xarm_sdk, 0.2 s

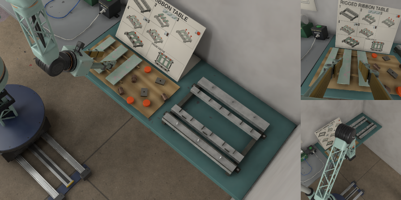R 556 422 83, 4 77 -63, 100 -3 2, 71. Base. Camera 1313 -202 1349, -31 41 -86, 75 66 5
arm.set_servo_cartesian([556.3, 422.3, 83.3, 178.2, -50.8, 89.6])
arm.set_gripper_position(341)
base.move(0.0, 0.0, 0.0)

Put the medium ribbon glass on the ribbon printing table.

arm.set_servo_cartesian([536.4, 424.2, 82.3, 179.8, -51.1, 89.8])
base.move(0.1, 0.0, 0.0)
